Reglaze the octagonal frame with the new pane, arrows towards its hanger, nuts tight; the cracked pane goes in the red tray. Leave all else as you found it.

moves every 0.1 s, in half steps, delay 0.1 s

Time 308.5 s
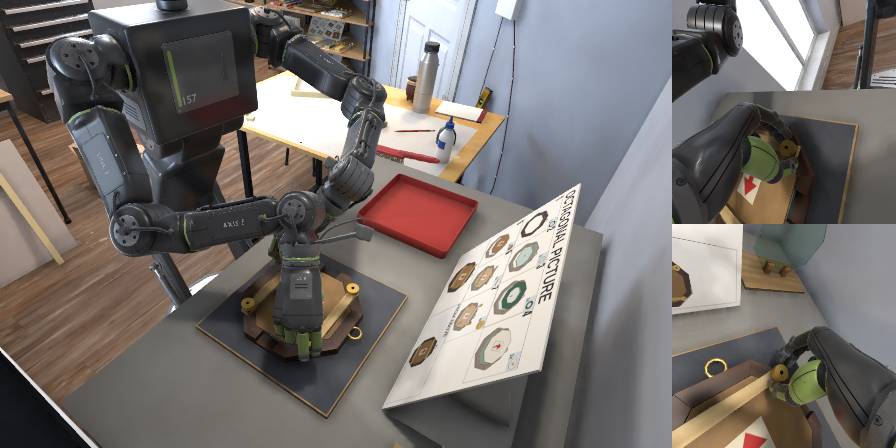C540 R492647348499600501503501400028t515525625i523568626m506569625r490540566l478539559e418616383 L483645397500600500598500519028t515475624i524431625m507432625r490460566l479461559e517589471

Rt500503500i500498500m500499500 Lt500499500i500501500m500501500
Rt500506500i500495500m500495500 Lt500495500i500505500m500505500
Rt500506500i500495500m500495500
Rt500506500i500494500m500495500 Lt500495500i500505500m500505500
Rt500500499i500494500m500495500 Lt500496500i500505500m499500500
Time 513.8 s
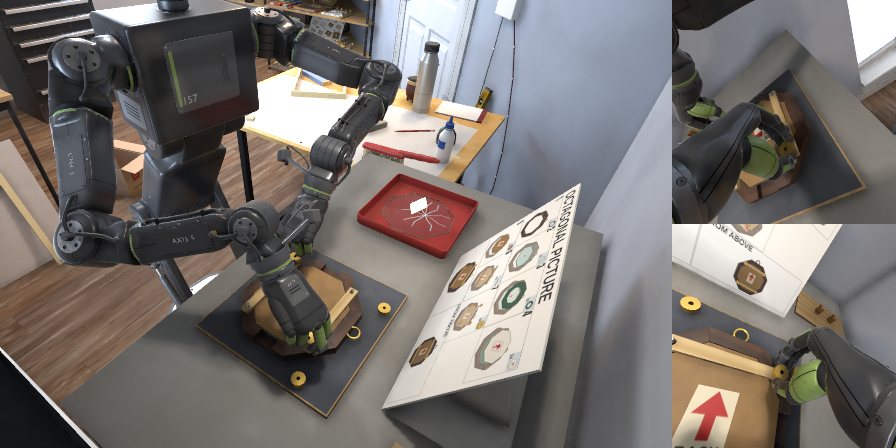C540 R492646349500600500565500424016t515531624i524562625m506562625r490542556l478542551e400615374 L483645398501600501559499581015t516469624i524439625m505437625r490458557l478459551e528584485

R502498502500576502500 L502500500500584500500t499484495r500498499e466542458
R500498502500574500500 L500500500500582502500
R500498504500562502500 L498502502500568502500
R500498504502546502500 L498500502500550500500
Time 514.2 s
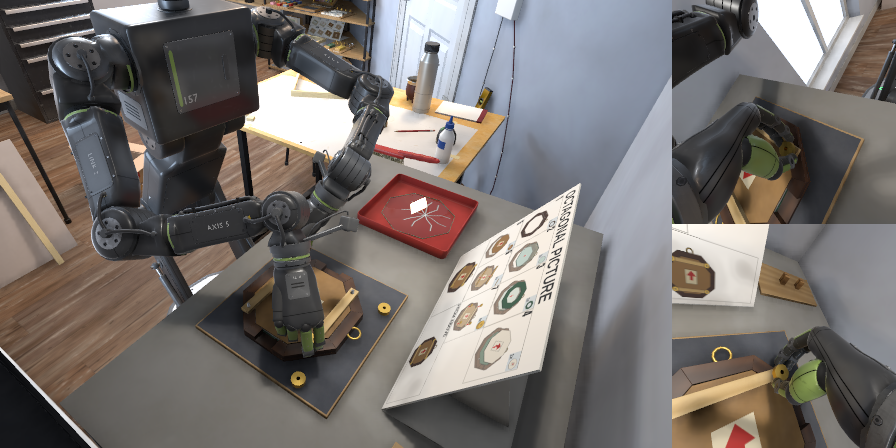C540 R492646349500600499517499402016t514532624i524562625m506563625r489542556l478542551e411616380 L483645398500600500594500534015t516469624i524439625m505437625r490457556l478458551e522590477

R500498504502524502500 L498500500502526500500
L498500500502508500500
hold
hold
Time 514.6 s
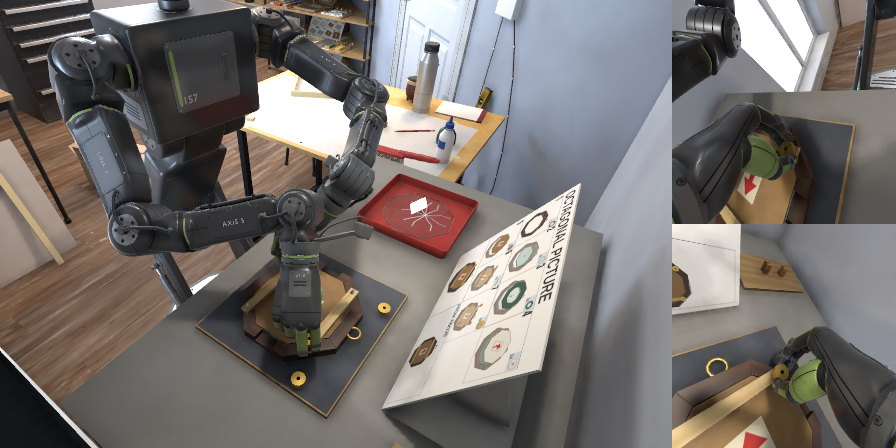C540 R492646349499600500502500400016t514532624i524563625m506563625r489542556l478542551e417616383 L483645398500600500598500518015t516469624i524439625m505438625r490457556l478458551e519590472

R500498502t502509497i499495498m500495498 Lt499490497i499504498m500505498
R500496502500498500500t500501500i500499500m500499500 Lt500498500i500501500m500501500
R498496502500490500500t500498500i500502500m500502500 L498500500500492500500t500502500i500498500m500498500
R498496502500478500500t500496500i500504500m500504500 L498498500500478500500t500503500i500496500m500496500
R498496500500452500500t500496500i500504500 L500498502500448500500t499505500i500493500m500494500r500501501l500501501
R498494502500428500500m500503500e439498465 L500496502500418500500m500496500r500501502
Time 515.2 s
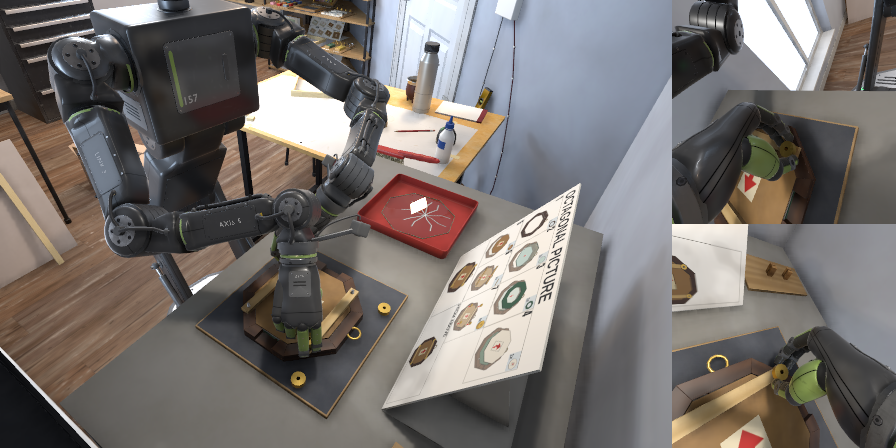C540 R492646349499600500510500400021t514529624i524565625m506566625r489542556l478542551e415616382 L483645398500600500597500525020t516472625i524437625m506436625r490457556l478458551e520590473

R496494502500420500500i500502500m500501500r500499502l500499501 L500494504500410500500i500497500r500502506l500501504
R496494502500424500500r500499504l500498504 L498494504500416500500t499500500m501500500r500501504l501501504
R498496500500428498500t501499500l501497504 L498496502500420500500r500502507l501501506e513500530
R500498500500428498500r500499506l501499505 L498498502500422502500r500501505
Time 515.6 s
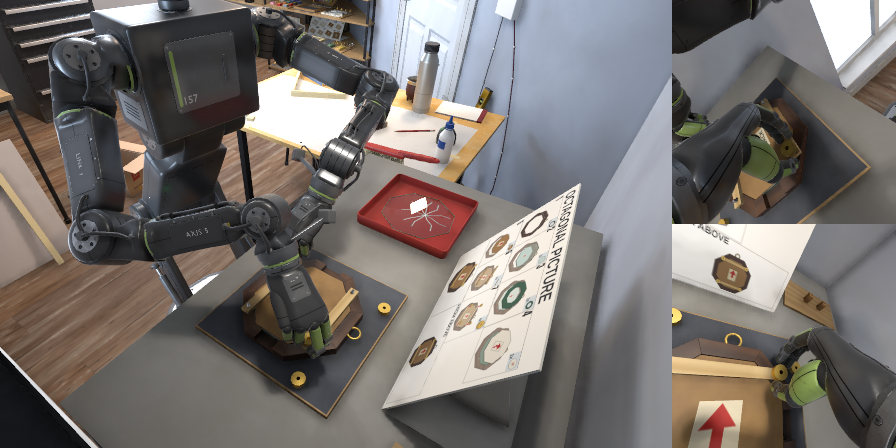C540 R492646349499600500554501416026t514527624i524568626m506568625r490542557l478541552e403615375 L484645398501600500571499571029t516475625i524432625m506432625r490459559l478460553e526589484

R498500500500428500500 L498498502500420502500r500501504l500501504
R498498500500428500500r500499505l501500503 L500498502500420500500r500500502l500500502
R498496500502420500500r500500502 L498498502500412498500l500500501
R498496500502412498500r500500502l500500502e507462477 L498498502500402498500
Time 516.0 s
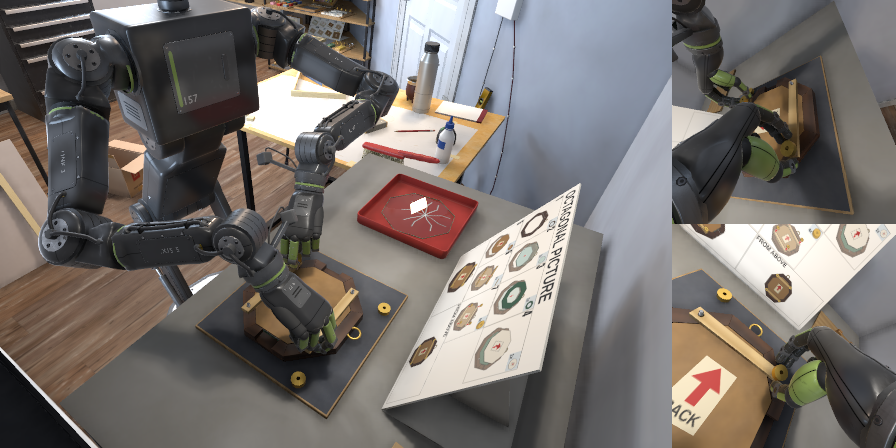C540 R492646349499600500592501461027t515526624i524568625m506568625r490540564l479539557e396611371 L484644398500600501512499599028t515475625i524432625m506432625r490460566l478461559e526592487

R498496500500406498500 L498498500500394500500
R498496500500404498500l500500501 L500498500500392500500
R500498502502406500500 L500498500500394498500
R502498502500412500500 L500500500500402498500
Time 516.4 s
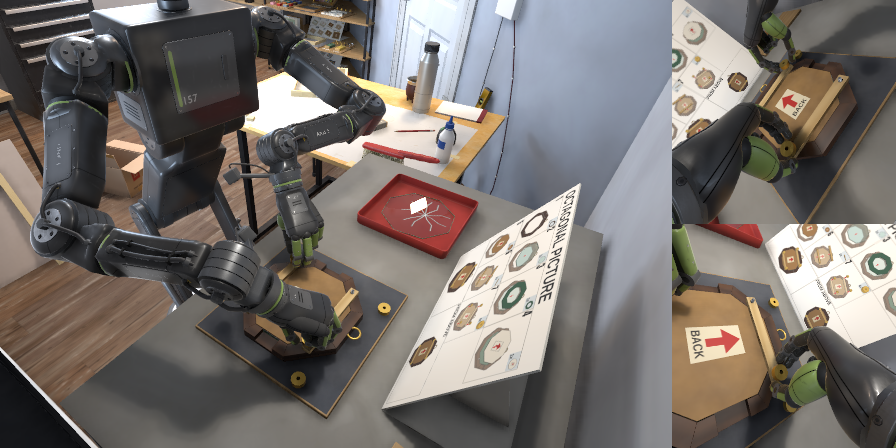C540 R491646348499600500598501519027t515526624i524568625m506568625r490540566l478539559e401604367 L483644397499600500450500586028t515475625i524432625m507432625r490460566l478461559e517601478

R502500502500418500500 L498502502500410498500e432522436
R500498504500442500500 L498502504502436498500
R497498506498474500500 L500500504502472498500
R498498504498494500500 L500498504502494500500
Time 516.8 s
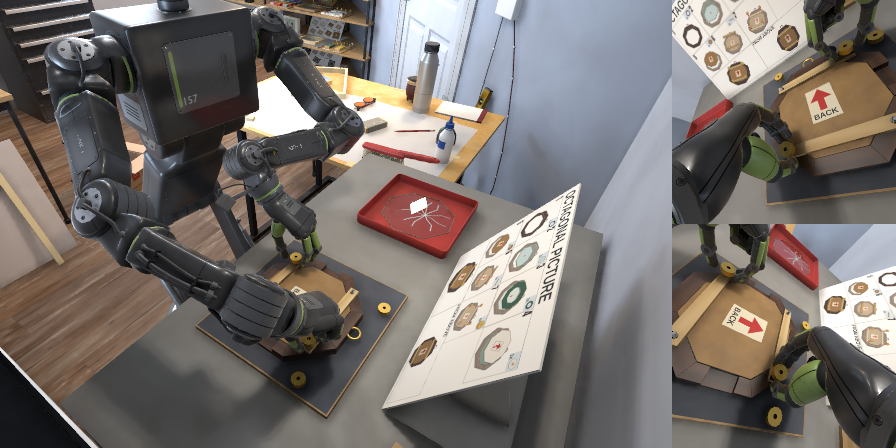C540 R492646348499600501566500575027t515526624i524568625m506568625r490540566l478539559e418595369 L483645397501600499405501532028t515475625i524432625m507432625r490460566l478461559e505607466

hold
hold
Rt500501501i500497500m500497500 Lt500496500i500502500m500503500
Rt500504501i500495500m500495500 Lt500494500i500505500m500505500
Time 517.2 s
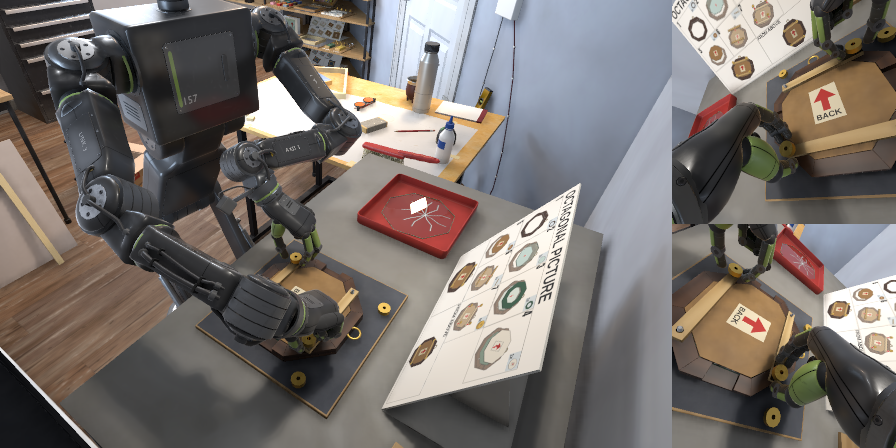C540 R492647348499600500564501577027t515526624i524568625m506568625r490540566l478539559e419594369 L483645397500600500404501529028t515475625i524432625m507432625r490460566l478461559e504607466

Rt500504500i500495500m500495500 Lt500494500m500505500
Rt500506500i500494500m500495500 Lt500494500i500505500m500501500
Rt500506500i500494500m500495500 Lt500499499i500505500
Rt500502499i499498499m500499499 Li500505500
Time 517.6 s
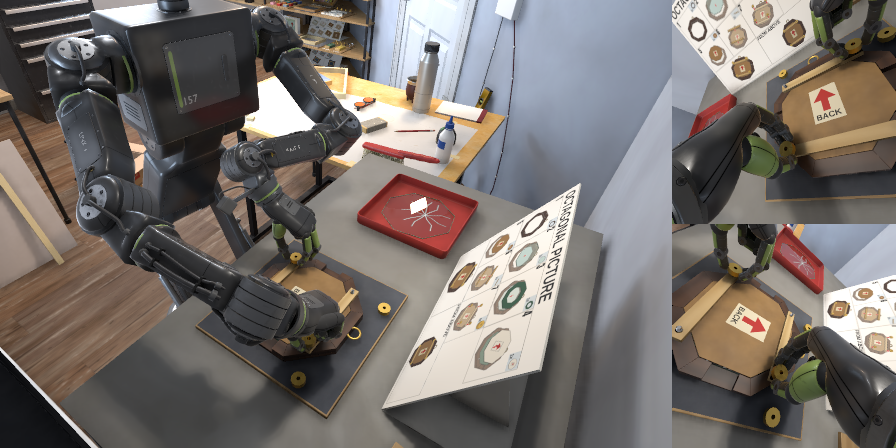C540 R492647348499600500564501577019t515529625i524564626m506563626r490540566l478539559e419594370 L483645397500600500404501529019t515470625i524437625m507435626r490460566l478461559e504607466

Rt501509497i499497498m500496498r500500499l501500499 Lt500495499i499501500m500503499
Rt502515495i498494498m500494497r500500497l501500497 Lt501488498i499503499m499506498r500500498l501500499
Rt502518494i498491497m500492496 Lt501484496i499505498m499508497r500500497l501500497
R498496504500520500500r500500497l501500497 L500500504500520500500
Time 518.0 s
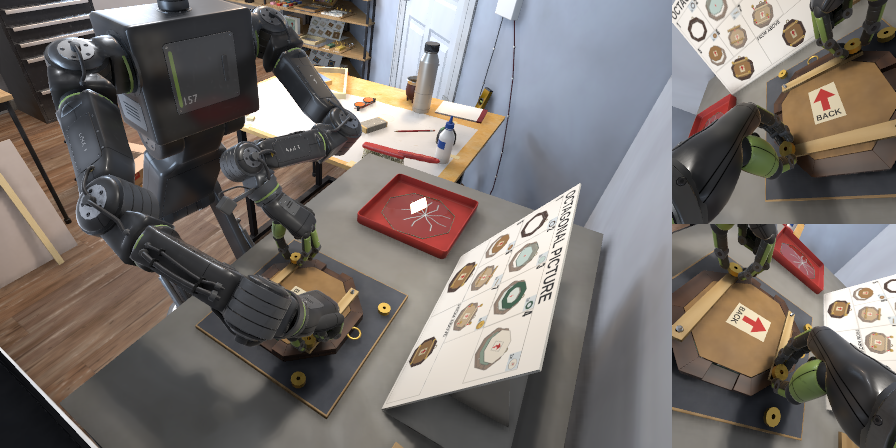C540 R492647348499600500564501576017t515531624i524563625m506562625r490540564l479539558e419594369 L483645397500600500404501529017t515468625i524439626m506435626r490460565l479461559e504607466

R498496504500546500500m500491497r500500497l501501498 L501500506500548500500i499506498m500508497r500500497l501500497
R498496504500570500500l501501498 L503500506500576500500t501485496m500509497r500500497
R499498506500588500500t502516495m500491497r500500497l500500498 L503500506500596500500t500484495i498507498l500500498e570468564
R500498504500596500500 L501500506500606500500t500481494i498508497m500509497r500500497l500500498
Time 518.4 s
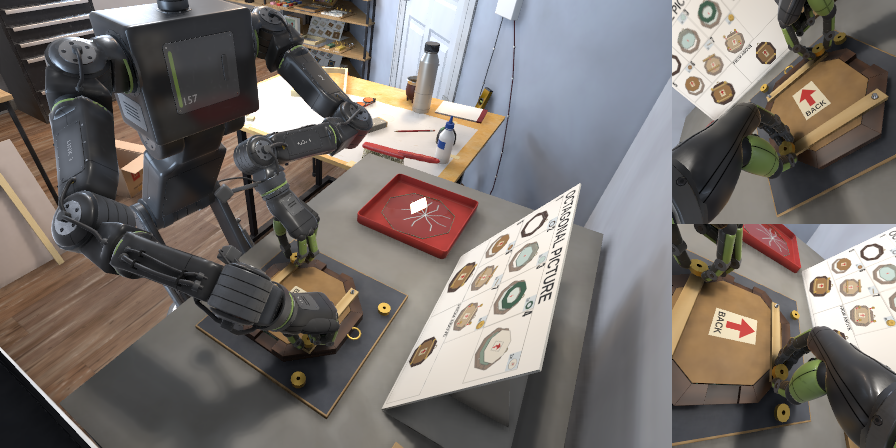C540 R491647348498600500589501546016t515532624i524562625m506562625r490540561l479540555e408601368 L483645397500600500424500565015t516468625i524439625m506436625r490460561l479461555e511605472

R500498504500594498500r500501497l500500498e447534504 L502502504500606500500l500500498
R502498504498592498500 L504502504500602500500t499482494r500499497l500499498
R502498504500586500500 L504500504500596500500l500499498e540448537
R502498504500580500500r500501498l500501499 L504502502500588502500
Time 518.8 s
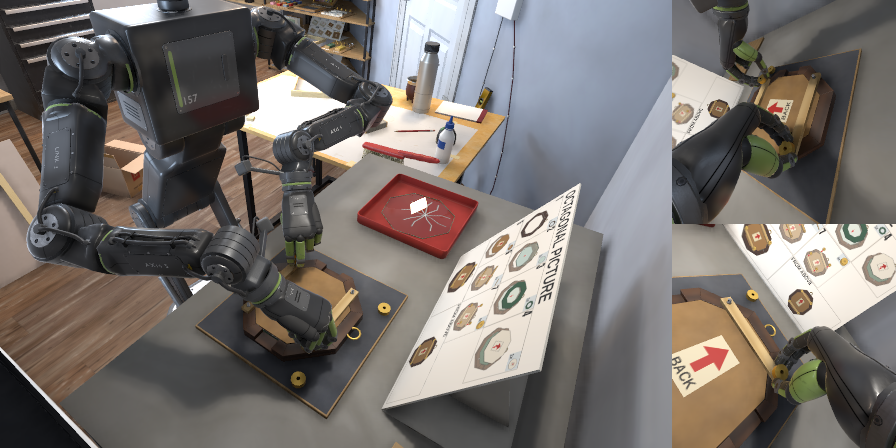C540 R492647348499600500598501480016t514531624i524562625m506562625r490541558l479540553e396608368 L483645398501600501491499600015t516467625i523439625m506436625r490460558l479460553e523597484

R502498504500576500500 L504502502500582502500r499499499l500499499
R502498504500574500500 L504500502498580502500
R502498504500570500500r500501499l500501499 L502500500498576502500
R502496504500570502500 L502500500500576502500t498482494r500499499l500499499
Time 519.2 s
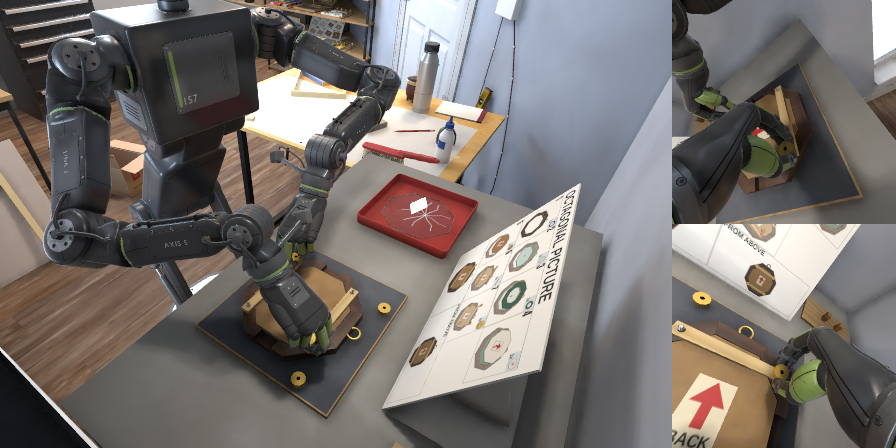C540 R492647349500600500573500431016t514531624i524562625m506562625r490542556l478541552e398613372 L483645398501600501549499587015t516468625i523439625m506436625r490459557l478459552e528588486

R502498504500572502500 L502500500500580500500
R502498502500574502500 L502500498500584500500e467526452
R502498504500572502500 L500500498500580502500
R502498504500562502500 L498502500500568502500
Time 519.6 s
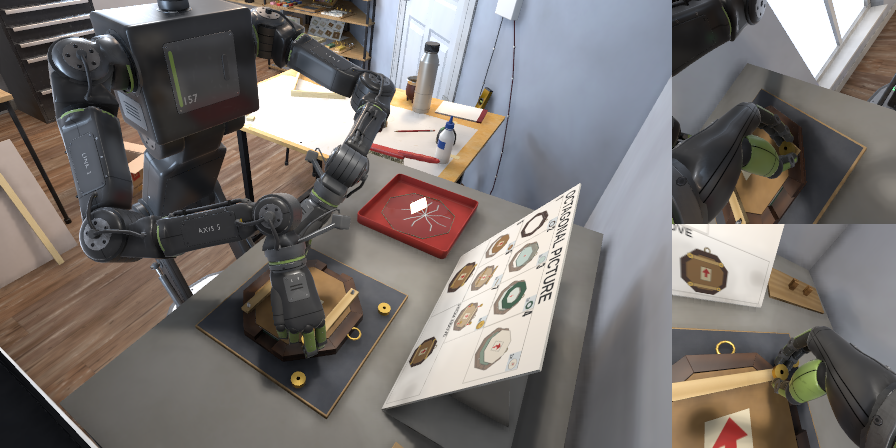C540 R492646348500600500528500404016t514531624i524562625m506562626r490542556l478542551e408615377 L484645398501600501589499545015t516468625i523439625m506436625r490458556l478458551e524590479

R502498504500542502500 L498500500500548502500
R502496504500520502500 L498500500500524500500t497482494m500508497r500499499
hold
hold
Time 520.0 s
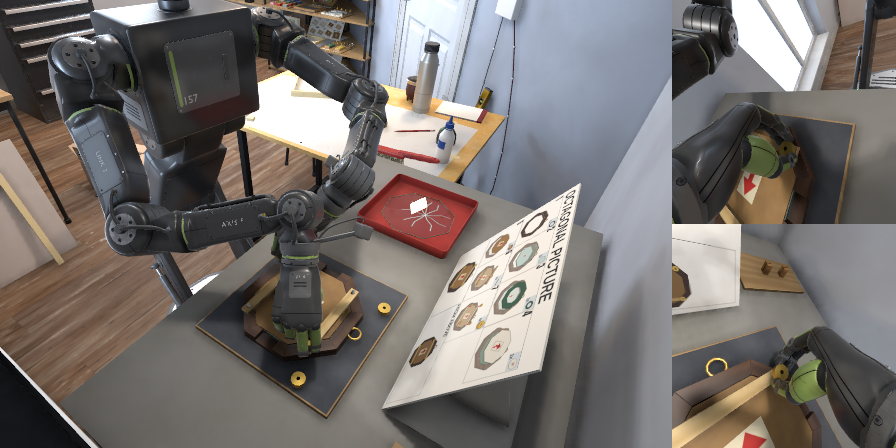C540 R492646348500600500502500400016t514531624i524562625m506562626r490542556l478542551e417615382 L484645398500600500598499518015t516468625i523439625m506436625r490457556l478458551e519591472

Rt503513496i499493498m500492496 Lt497485495i499506498m500507497
Rt501505499i500497499m500497499 L498500500500498500500t499494498i500502499m500503499
R500496504500490500500t500499500i500501500m500501500 L498500500500490500500t500501500i500499500m500499500
R500496502500478500500t500497500i499503500m500503500 L498500500500478500500t500503500i500497500m500497500
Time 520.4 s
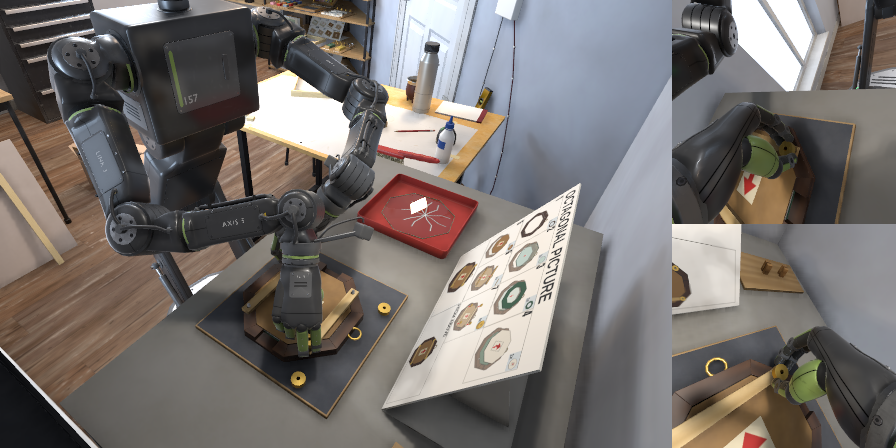C540 R492646349499600500503500400017t514531624i525563625m506563626r490542556l478542551e417615382 L484645398501600501598499519016t516469625i524439625m506436625r490457555l478458551e519591472

R498494502500452500500t500495500i499504500m500504500 L498498500500448500500t500504500i500495500m500495500
R498494502500426500500i500504500m500504500e440496463 L500496502500418500500t499506500i500493500m500495500r500500503l500501501
R496494502500420500500i500502500m500503500 L500494504500412500500i500493500m500498500r500501504l501502505
R496496502500424500500i500501500r500498503l500499501 L498494504498416500500t499502500i500498501r500502507l500502504
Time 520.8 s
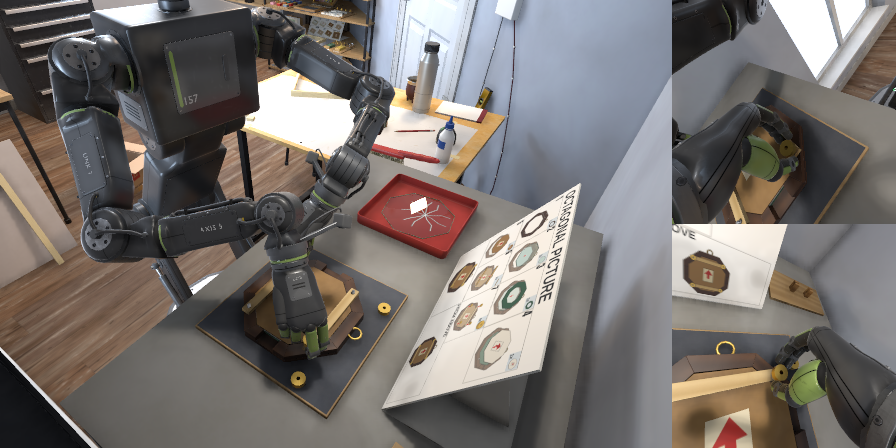C540 R492646348499600500542500409026t514526624i524568625m506568626r490542556l478542551e409615377 L484645397501600501581498559028t516474625i524432625m506431625r490457557l478459551e523591479

R498496500502428500500r500498506l501498505 L498496502498420500500m500501500r500501503l501502506
R498498500502430500500r500499505l500499504 L498498502500422502500i500502500r500500502e506510523
R498498500500428498500r500500503l500499503 L498498502500420502500r500500502l501501504
R498498500500426498500r500500502l501498503 L498498502500418500500
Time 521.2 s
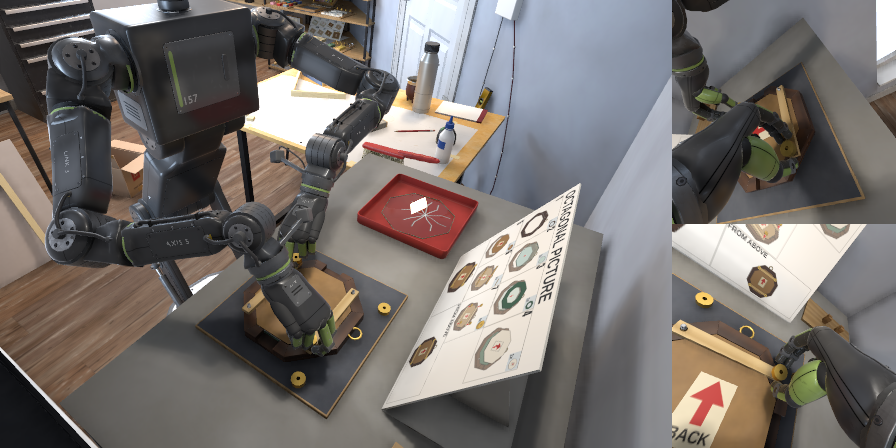C540 R492646349499600500583501444027t514526624i524568625m506569626r490541561l478540555e399612372 L484645397501600501534499594029t515475625i524432626m506431625r490459562l479461558e527590487

R498498500500420500500r500500502 L498496500500412500500r500500502
R498498500500412500500r500500502l501499502e508464479 L500498500500402500500r500500502
R498498500502408500500r500500502l500500501 L500498500500396498500
R498496498502406500500r500500502 L500498500500394498500
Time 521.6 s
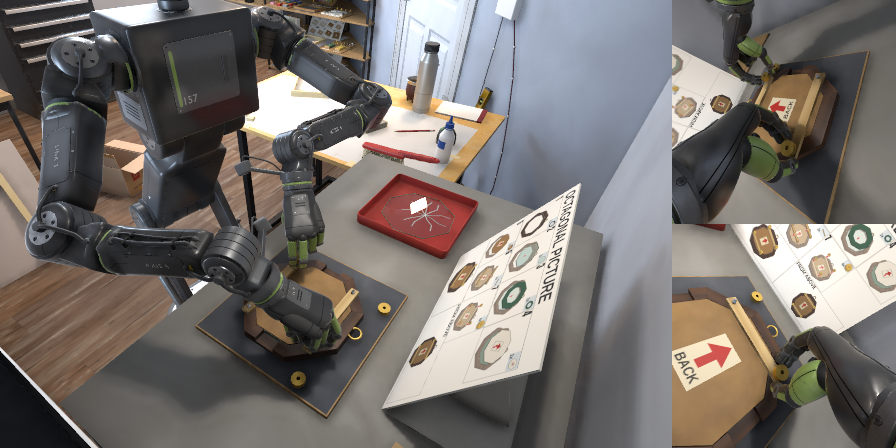C540 R492646348499600499600501502028t514526624i524568625m506569626r490540564l479538558e396606367 L484644397500600500467500595028t515475625i524432625m506431625r490459565l479461559e523598484

R500496502502406498500r500500502l500501501 L498498500500396498500r500501501
R502498502500412498500 L498500502500402498500e435526433
R502500502498420500500l500501501 L498502504500412498500
R500500504498442500500 L500502504502436498500
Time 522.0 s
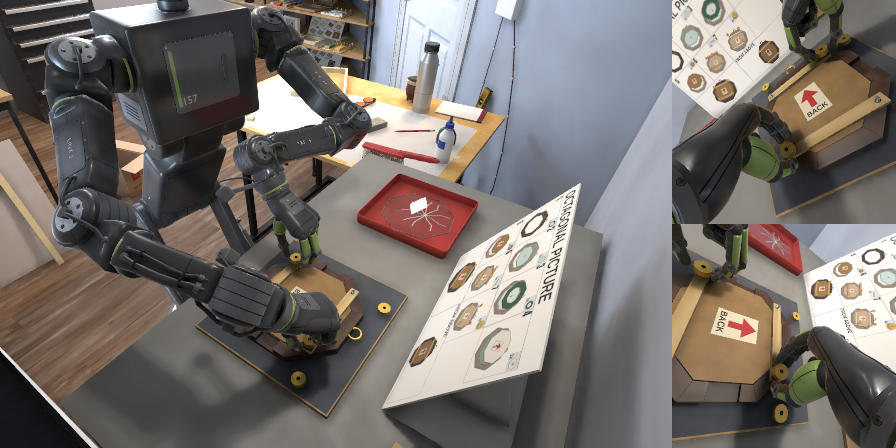C540 R492647348499600500578501563028t514526624i524568625m506569626r490540566l479539559e409599367 L483644397500600499412501548028t515475625i524432625m506431625r490460566l479461559e510605471

R497496506500472500500 L500500504502470500500
R498498504 L500498504502492500500
L498498504
hold
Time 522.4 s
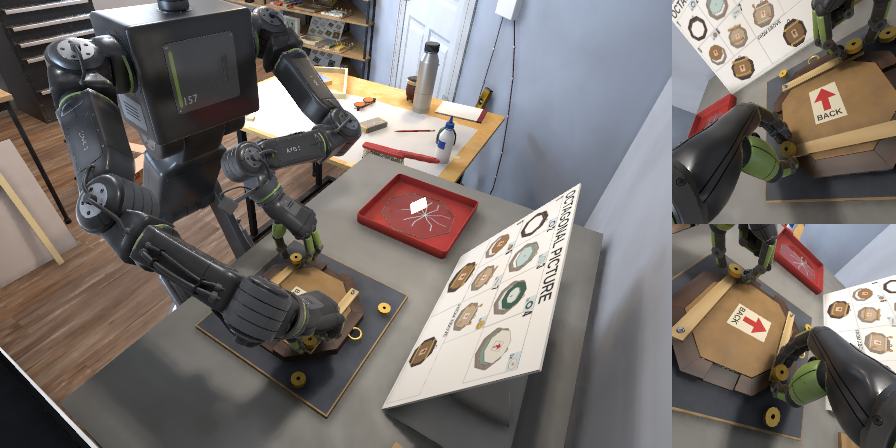C540 R492647348499600500564500577028t514526624i524568625m506569626r490540566l479539559e419594369 L483645397500600499404501529028t515475625i524432625m506431625r490460566l479461559e504607466

Rt501501500i500499500m500498499 Lt500497500i500501500m500502500
Rt501505500i500495500m500494499 Lt500493500i500505500m500505500
Lm500505500
Rt500504500i500495500m500495500 Lt500494500i500505500m500505500
Rt500501500i500494500m500501500 Lt500499499i500505500m500501499
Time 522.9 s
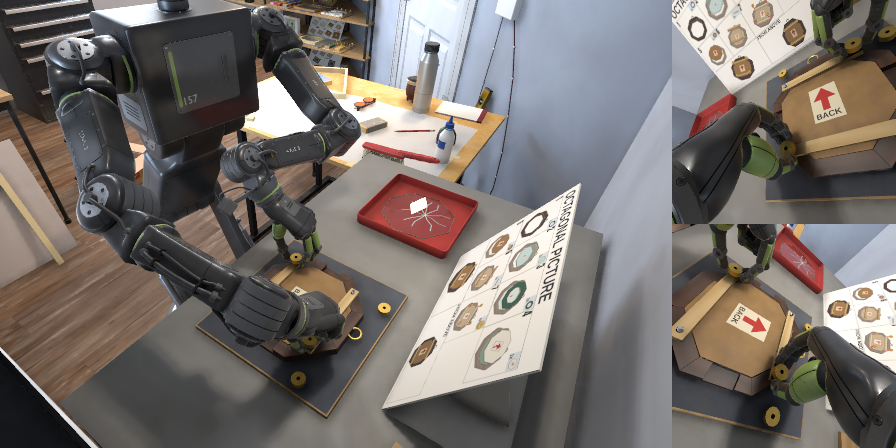C540 R492647348499600500564501577020t515529624i524564626m506565625r490540566l479539559e419594369 L483645397500600500404500529020t515470625i524436625m506435626r490460566l479461559e503607466

Rt500504499i499497499m500498499 Lt500494498i500502499m500503498
Rt501511497i499496498m500495498r500500498l500500498 Lt501487496i499504498m500506497r500500498l500499498
Rt501512497i499496498m500494498r500500497l501500497 Lt501483495i499506498m500508498r500500497l501500497
Rt501509498m500495499 Lt501487496i499505498m500506498r500500497l501500497
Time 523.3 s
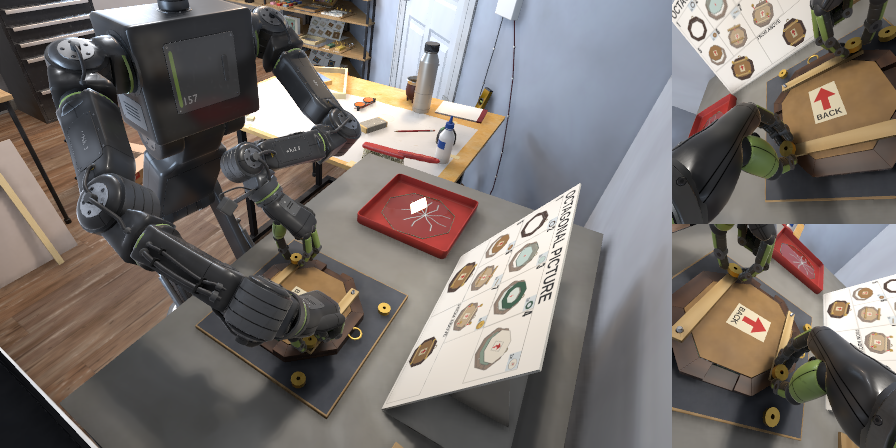C540 R492647348499600500564501577018t515530624i524563625m506564625r490540565l479539559e419594369 L483645397500600500404500529018t515469624i524437625m506436625r490460565l479461559e503607466

R498496504500516500500t501509497i499495498m500495498r500500497l501501497 L500498502500518500500i499505499r500500497l501500497
R500496504500542500500r500500497 L500498504500546500500r500500497
R500498504500568500500l500500498 L502498504500574500500m500506498r500500497l500500498e557478546
R500498504500586500500t501511497i499495499r500500497l500500498 L502500504500594500500t501486496i499506498m500507498r500500497l500500498
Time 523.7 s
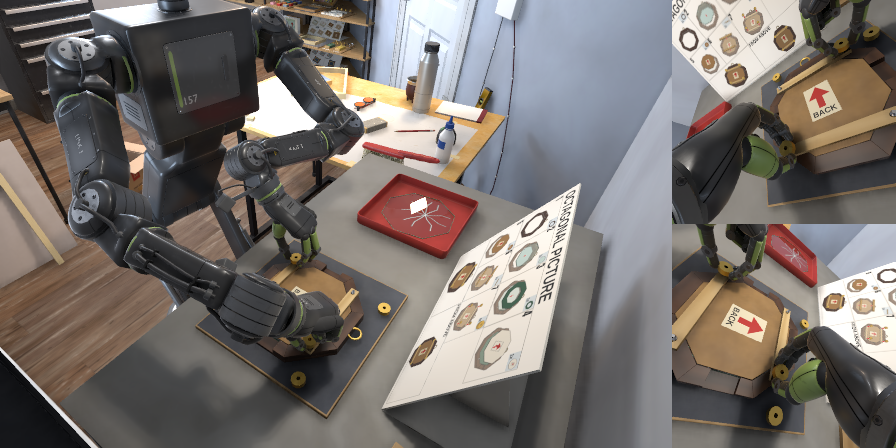C540 R492647348499600500574501567017t515531624i524562625m506563625r491540561l479540555e414597368 L483645397500600500410500543017t515468624i524437625m506436625r490460561l479461555e507607469

R499498506500596500500l500500498e425550502 L502500504500604500500t501485496l500500498e569464570
R499498506500600498500t502512497i499494499m499494498r499501497l500501498e446550514 L502500504500608500500t501483495i499507498m500508497r500499497l500499498
R500498504500596498500t503514496i499493498m499492497l500501498 L502500504500606502500
R500496504500588500500 L500500504500596502500l500499499e540450539
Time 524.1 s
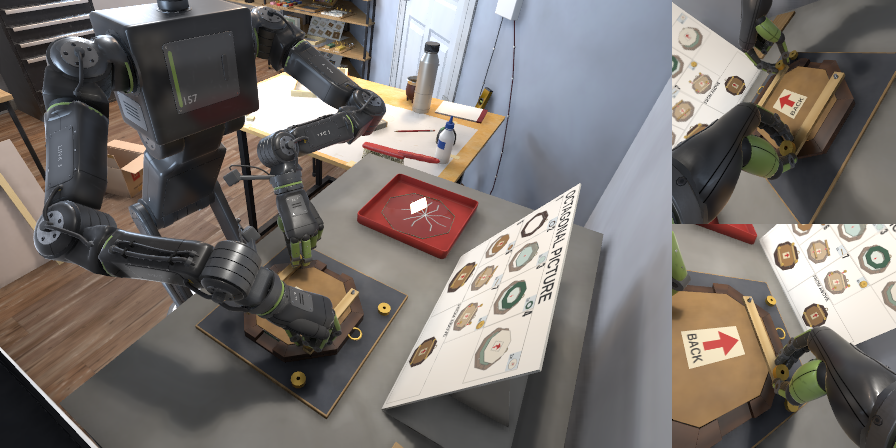C540 R492647348499600500599501515017t514531624i524562625m506564625r491540559l479540553e398607368 L483645397501600501454500589016t516468624i524438625m506437625r491460559l479461553e521599481

R500498504500582500500t503515495i498492497m500491497r500501499l500501499 L500500504500590502500r499499499l500499499
R502498504500576500500 L500500504500584502500
R500496504500572500500 L500500502500578502500
R500498504500570502500i499492498m500492497r500501499 L500500502500574502500t500483495r500498499l500499499
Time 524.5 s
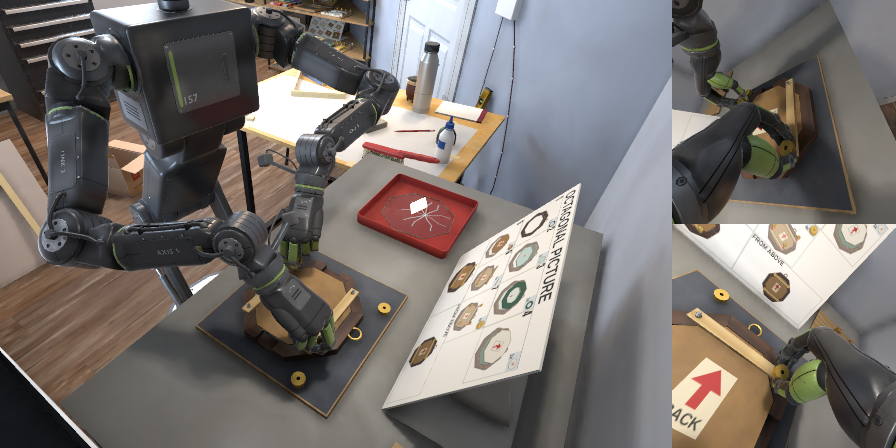C540 R492647348500600500585500447016t515532624i524562625m506563625r490542557l478542551e397612372 L484645397501600501530499596016t516468624i524438625m506436625r490459557l478459551e527589486

R500498504500570502500 L500500502500576502500
R500498504500574502500 L500500504500582500500
R502498504500576502500 L498500502500586500500e468526456
R502498504500572502500 L498500502500580500500
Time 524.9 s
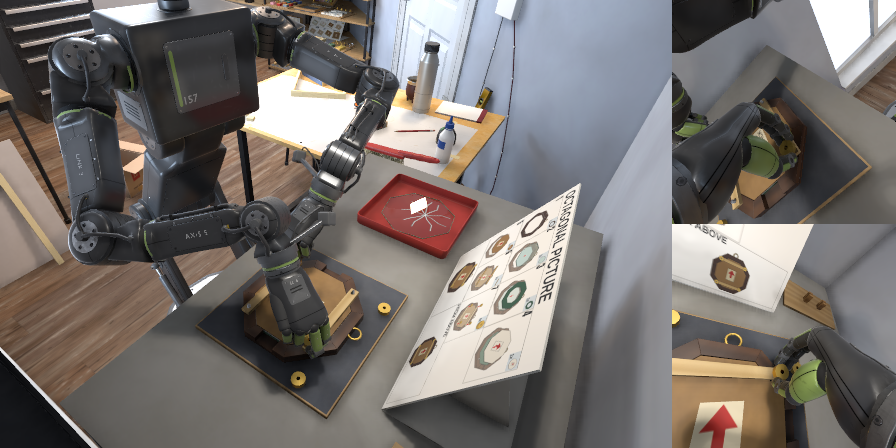C540 R492647348500600500547500412016t515532624i524562625m506563625r490542556l478542551e405616377 L484645397501600501576499565016t516468625i524437625m506436625r490457556l478458550e525588482

R500498504500562502500 L498500504500568502500
R500498504500544502500 L496500504500548500500
R500498504500522502500 L496500504500524500500
hold
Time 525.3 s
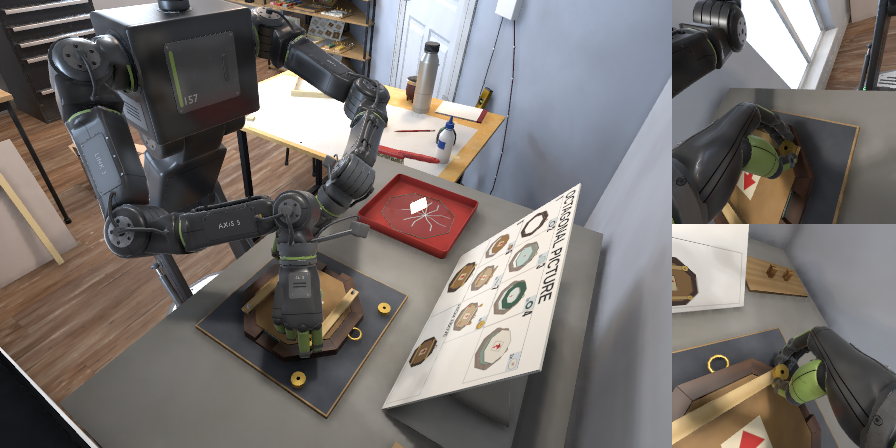C540 R492647348500600499505499400016t514532624i524562625m506563625r490542556l478542551e416616383 L484645397500600500598500521016t516468625i524438625m506437625r490457556l478458550e519591472

Lt499483494
hold
hold
Rt502508498i499495499m500495499 Lt500490498i499504499m500504499
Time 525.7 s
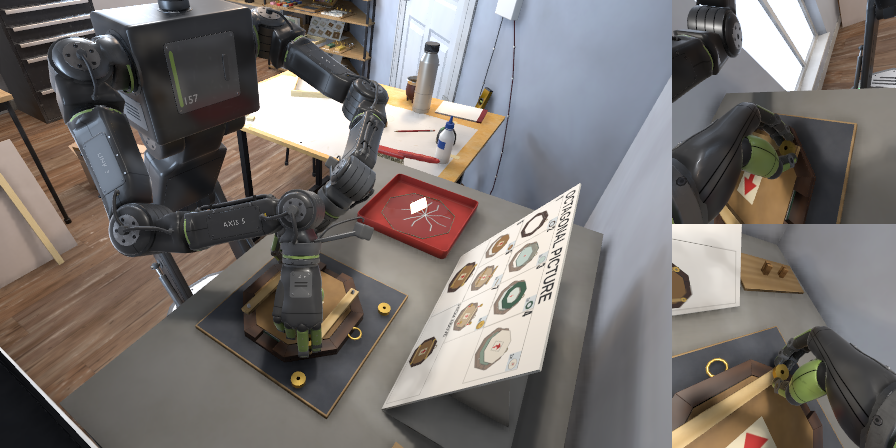C540 R492647348500600499502499400016t514532624i524562625m506563625r490542556l478542551e417616383 L484645397500600500598500518016t516468625i524438625m506437625r490457556l478458550e518591472

R498496502502496500500t500501500i500499500m500499500 L498498504500498498500t500499500i500501500m500501500
R498496502502490500500t500498500i500502500m500502500 L498498502500490498500t500502500i500498500m500498500
R498496502500478500500t500496500i500504500m500504500 L498500502500476498500t501503500i500496500m500496500
R498496502500452500500 L498498502500446500500t500506500i500494500m500494500r500501502l500501501
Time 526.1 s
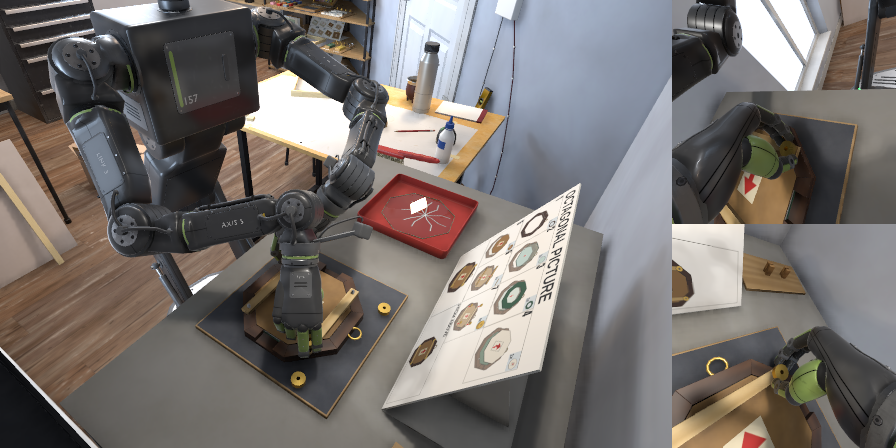C540 R492646348500600500506500400019t515530624i524563626m506564625r490542556l478542551e417616383 L483645397500600500598500521019t515470625i524437625m506436625r490457556l478458550e519591472

R498494502500426500500m500502500 L500494502500420500500t500505499i500495500m500496500r500502504l500501503
R498494502500418500500i500502500r500498503l500499501 L500494504500410500500i500498500m500499500r500503505l501502506
R498494502500422500500t500499501m500501500r500498506l500498505e445486466 L498494502500414500500t500500499r500501506l500500504
R498496500500426500500t500498501r500498506l500499504 L498496502500418500500t500499500l500500502e513504532
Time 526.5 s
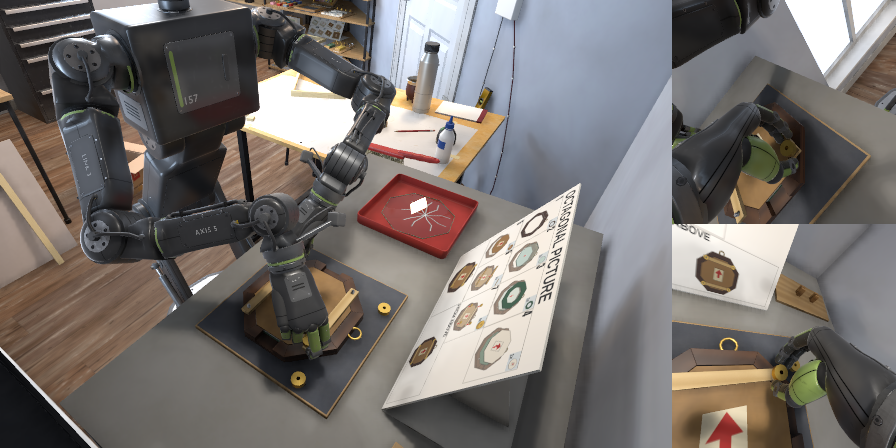C540 R492646349499600500543500410025t514527624i524567626m506567625r490542556l478542551e406616377 L484645397501600501580499560029t515475624i524432625m506431625r490459559l478459552e525591482

R498498500500428498500r500500503l500499503 L498498502498420500500r500499503l500500502
R498498500500428498500r500500502l501498503 L498498502498420500500r500500502
R498496500500428500500r500500502l501499503 L500498502500420500500r500500502
R498496500500420500500 L500498500500410500500l500500502
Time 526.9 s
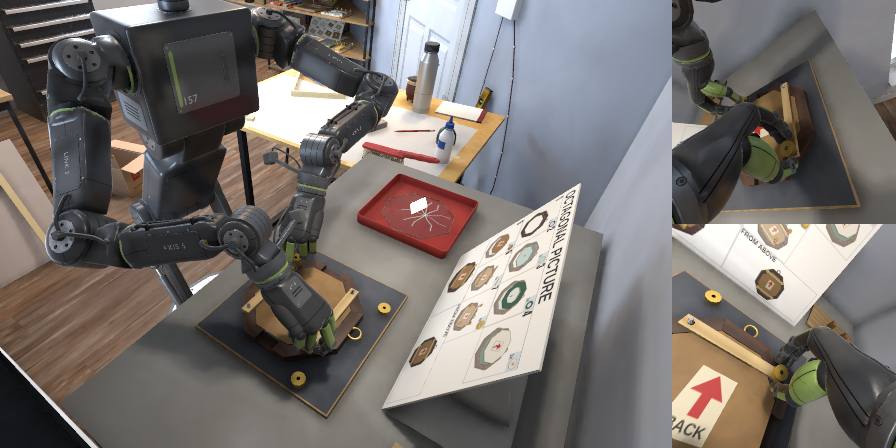C540 R492646349499600500587501451027t514526625i524568626m506568626r490540562l478539556e397613372 L483645397501600501525499597028t515475624i524432625m506431625r490459564l478460557e526593487

R500498502502410500500t501500500r500500502l500500502e508462479 L498498500500400500500r500501501
R498498500502404500500r500500502 L498496500498394500500
R498496498500404498500l500500501 L498498500500392498500l501501501
R500498502500408498500 L500500502500398498500
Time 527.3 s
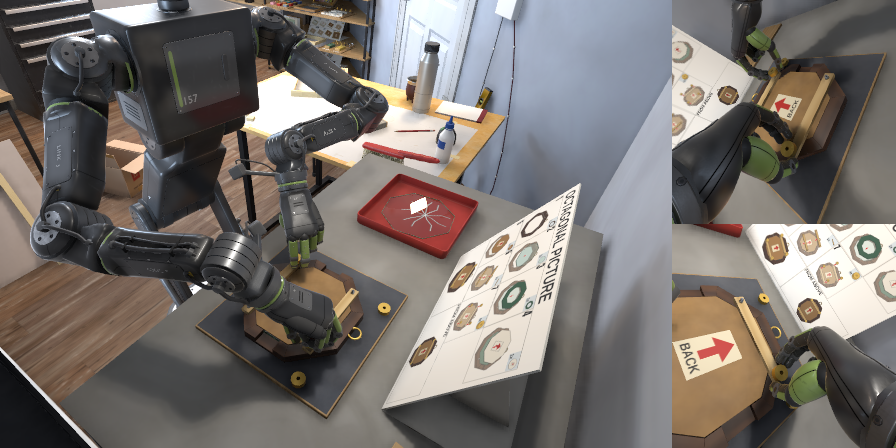C540 R492646348498600500599502513028t515525625i524568626m506568626r490540565l479539559e399605367 L483644397500600500456500590028t515475624i524432625m506431625r490460566l478460559e519601481

R502498502500414498500 L498500502500406498500e435524435
R502500504500422500500 L500500502500414500500
R500498504500444500500 L500500502502438500500
R499496506500474500500 L498502504502472498500
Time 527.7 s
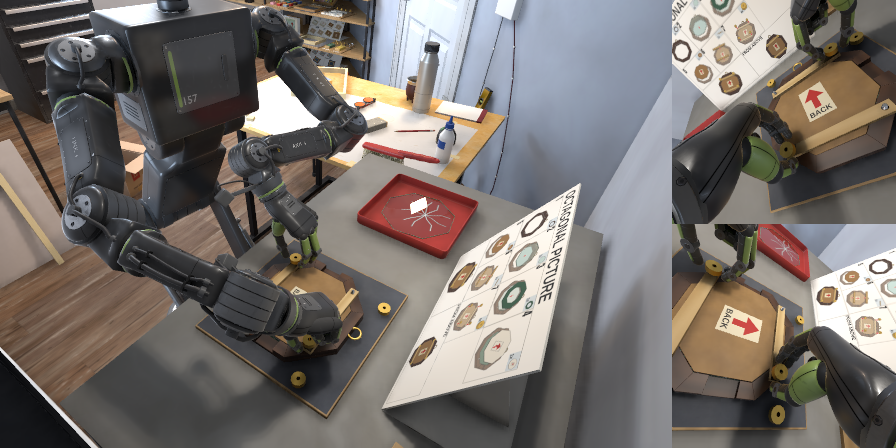C540 R492647348499600500577500564028t515525625i524568626m506568626r490540566l479539559e415597369 L483644397500600499412501547028t515475624i524432625m506431625r490460566l479461560e506607468

L498500504502492498500
L498498504
R498498502t500502500i499498500m501498500 Li499501500m500501500
Rt500506500i499494500m501495500 Lt500496500i499505500m500505500
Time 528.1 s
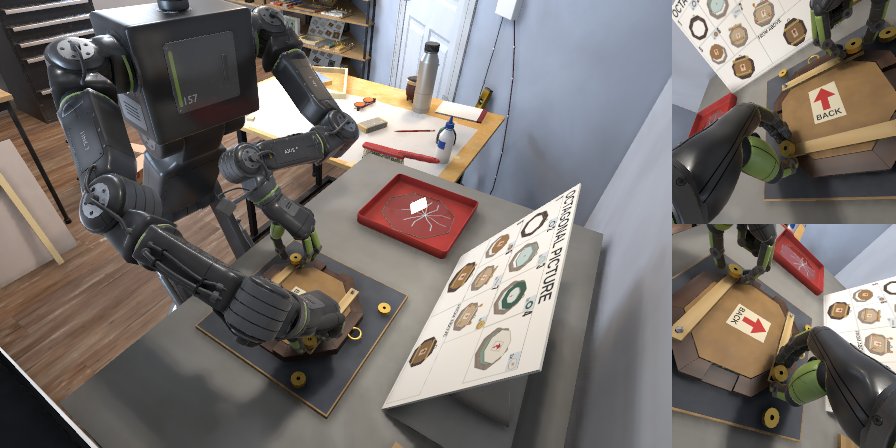C540 R492647348499600500563500577028t515525625i524568626m506568626r490540566l479539559e420594370 L483645397501600500404501528028t515475624i524432625m506431625r490460566l479461560e502608466

Ri500494500m500495500
Rt500506500i500493500m500494500 Lt500496500i500505500m500505500
Rt500501499i500498499m500494499 Lt499496500i500505500m500500499
Rt500504499i499497499m500499499 Li501500500
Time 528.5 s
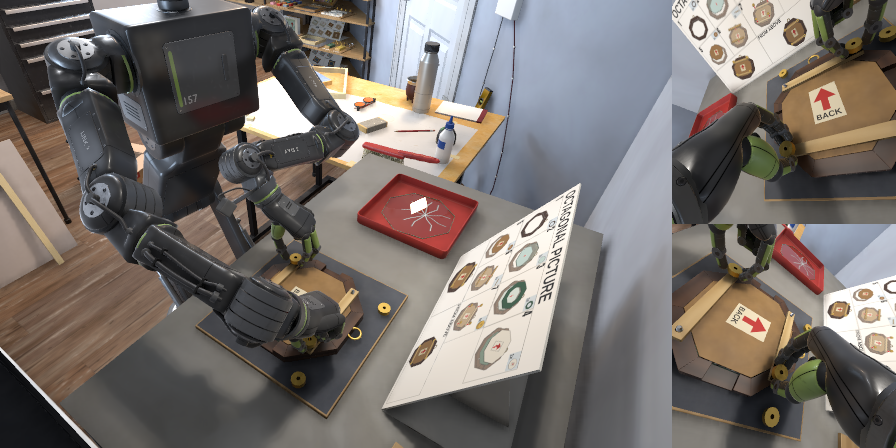C540 R492647348499600500564500577019t515529625i524563626m506564626r490540566l479539559e420594370 L483645397501600500404501528020t516471624i523436625m506435626r490460566l479461560e502608466

Rt500511497i499494498m500497498r500500499l500501499 Lt500497499i500502499m500503499
Rt501517495i499491497m499494497r500500497l501500497 Lt501492497i499505498m500507498r500499498l500500498
Rt501514496i499492498l501501497 Lt501490497i499507498m500508498r500500497l501500497
R498496504498518500500r500500497 L500498504500518500500r500500497
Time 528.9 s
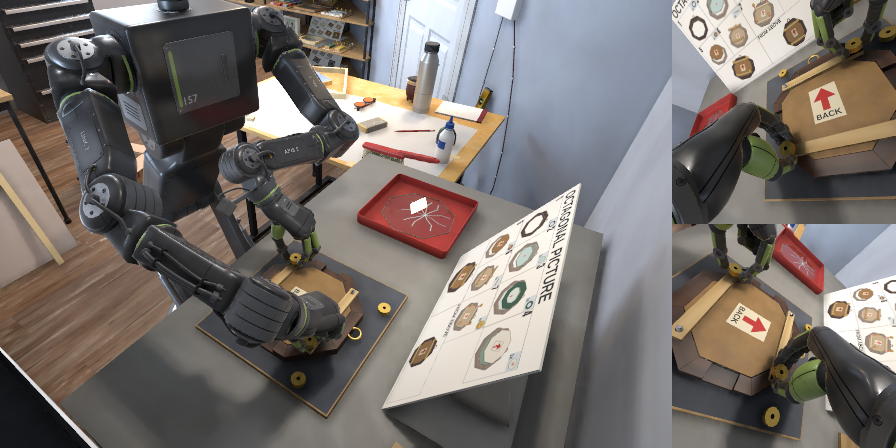C540 R492647348499600500564500577016t515531624i524562626m506563625r490540564l479539557e420594370 L483645397501600500404501528018t516469624i524438625m506436625r490460565l479461558e502608466

R497496506498544500500r500500497l501500498 L499498506500548500500r500500497l501499497
R497498506500568500500i498492497l500500498 L501500506500576500500t500490497r500500497e561478549
R498498504500586500500t502514496i498491497r500500497l500500498 L501500506500596500500t500488496r500500497l500500498
R500498504500594500500t503517495i498490497m500493497r500500497l500500498 L501500506500604500500t500485496i498507498m499507498r500500497l500500498
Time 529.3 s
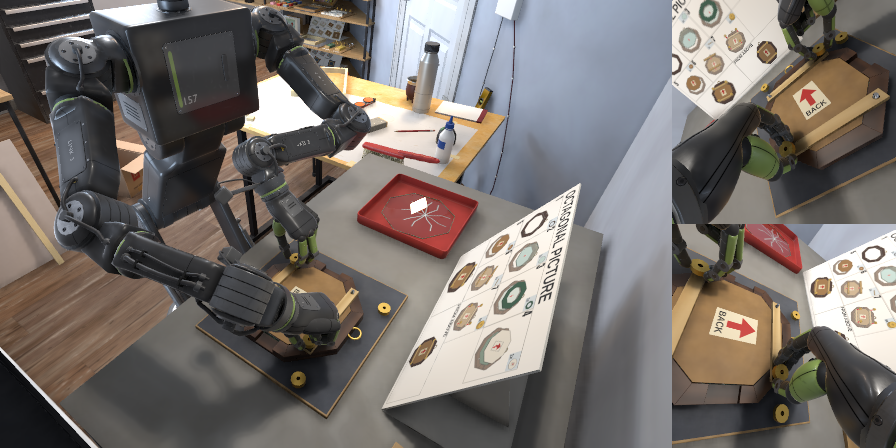C540 R492647348499600500587501549016t514531624i524562626m506562625r490540561l479540555e409600368 L483645397501600500423501564017t516470624i524439625m507437625r490460561l479460555e510606471

R500498504500596498500t504518494l500501498e445536504 L501500506500604502500t500485495m499508497l500500498e561462565
R500498504500594498500r500501498l500501498 L502500504500602502500r500499497l500499498
R502498504500588498500 L504500504500598502500l500499498e542448539
R502498504500584500500m500492497r500501499l500501499 L504500504500592502500
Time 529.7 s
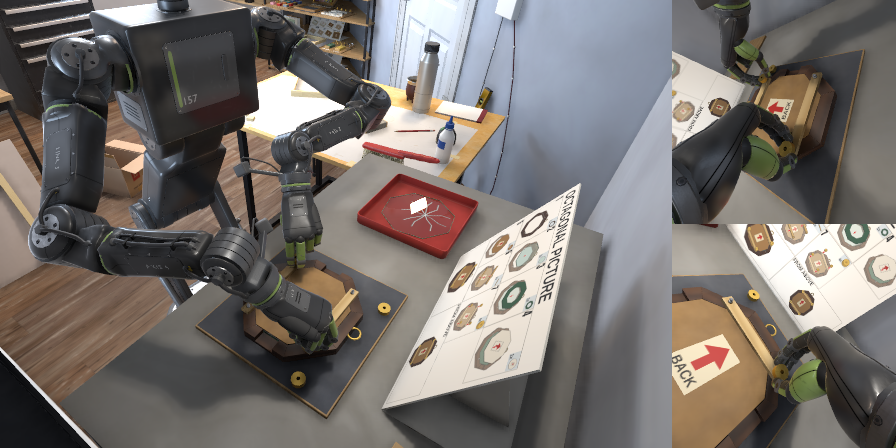C540 R492647348499600500598501482015t514532624i525562626m506562625r490541558l479541552e396608368 L483645397501600501488499599016t517469624i523438625m506437625r491460558l479460553e522598484

R502498504500580500500 L504500504500586502500t499486496r499499499l500499499
R502498504500574500500r499501499l500501499 L504500502500580502500
R502496504500572500500 L504500502498578500500
R502498504500572502500 L504500502498578500500r500498499
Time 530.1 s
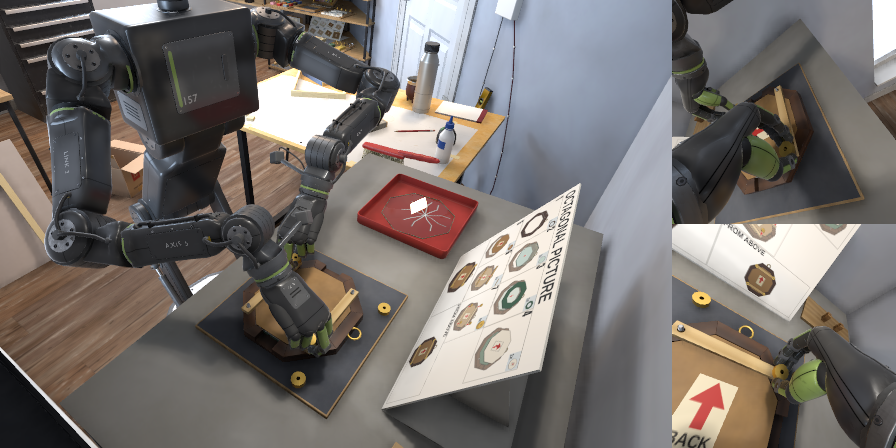C540 R492647348500600500573500432015t515532624i525562626m506562625r490541557l478542551e398613372 L483645397501600501549499587016t517469624i523438625m506437625r490459557l478459551e527589486

R502498504500574502500i498489496r500501499 L504500502500582500500
R502498504500576502500 L502500500500586502500
R502498504500570502500 L500500500500578502500
R502498504500560502500 L500500502500566500500
